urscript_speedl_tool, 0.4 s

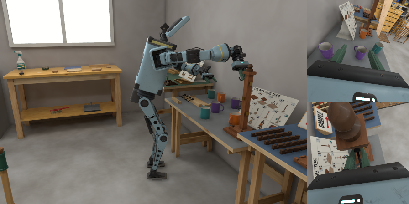R 621 310 1552, 19 80 -57, -95 0 -31, 17. L 559 460 2159, 29 31 -91, -95 -1 -31, 66. Base. Camera 706, 0 29 96, 100 0 0

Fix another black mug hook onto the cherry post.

speedl(in_tool([0.001, 0.002, 0.000, -0.01, -0.01, 0.00]), a=5) # right
rq_move(177) # right
speedl(in_tool([0.000, 0.000, 0.000, 0.00, 0.00, 0.00]), a=5) # left
rq_move(102) # left
set_base([0.000, 0.000, 0.000])
